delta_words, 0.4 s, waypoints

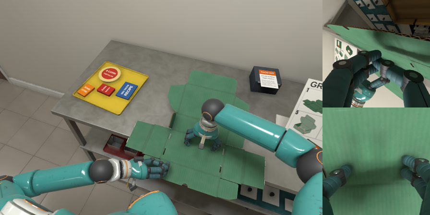R 161 754 403, -1 100 2, -95 -1 31, 80, tips 0 -49 145, 12 49 146, -12 49 147. L 19 740 307, 85 45 25, -46 44 77, 0, tips 0 2 143, 12 0 145, -12 0 145. Base. Camera 1633, 0 79 62, 100 0 0

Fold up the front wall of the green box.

R right 2 down 14 near 4 tipaway 0 open 7t500495501i500504500m500503500 L right 40 down 30 near 80 tipaway 12 cw 5 tipright 10t500505501i500497501m500497501 B500500500
